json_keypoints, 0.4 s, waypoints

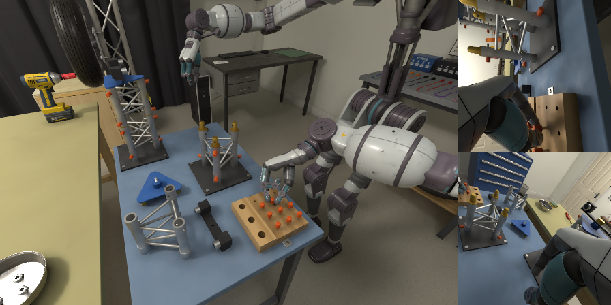R 601 -440 974, 0 0 -100, 71 71 0, 11, tips 21 36 154, 23 80 154, 9 54 93. L 504 151 762, 45 55 -71, -78 63 0, 0, tips 22 -44 153, 25 -73 155, 9 -54 89. Base. Camera 797 528 1283, -29 -75 -60, -93 36 -1
{"right": {"points": [601.1, -440.3, 1093.8, 590.4, -451.5, 973.8, 612.4, -429.5, 973.8], "thumb": [21.4, 35.5, 153.6], "index": [23.4, 79.9, 154.4], "middle": [8.8, 54.0, 92.7]}, "left": {"points": [450.1, 84.6, 846.7, 495.8, 157.0, 762.0, 511.3, 144.4, 761.9], "thumb": [21.6, -43.7, 153.0], "index": [24.6, -73.0, 154.8], "middle": [9.0, -53.7, 88.8]}, "base": [0.0, 0.0, 0.000]}

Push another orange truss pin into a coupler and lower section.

{"right": {"points": [601.1, -440.4, 1093.9, 590.4, -451.5, 973.9, 612.3, -429.6, 973.9], "thumb": [21.5, 35.6, 153.6], "index": [23.3, 79.9, 154.4], "middle": [8.8, 54.1, 92.8]}, "left": {"points": [448.2, 85.3, 884.4, 495.9, 157.1, 800.3, 511.6, 144.1, 800.6], "thumb": [22.6, -52.6, 150.1], "index": [25.9, -64.3, 152.3], "middle": [9.0, -54.1, 82.3]}}
